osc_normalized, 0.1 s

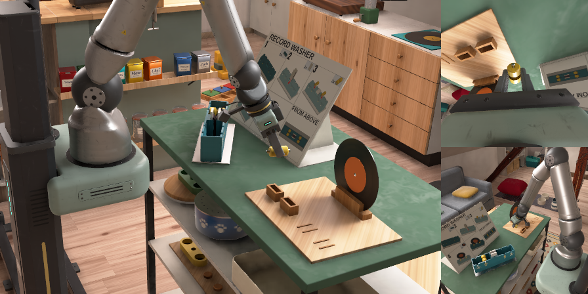R 457 -126 866, 40 -13 -91, 30 96 0, 25. Base. Camera -353 -1351 1555, 42 80 -43, 89 -46 2

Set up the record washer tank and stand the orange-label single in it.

[-0.015, 0.166, 0.036, -0.005, -0.003, -0.047, 1.00, 0.000, 0.000, 0.000]
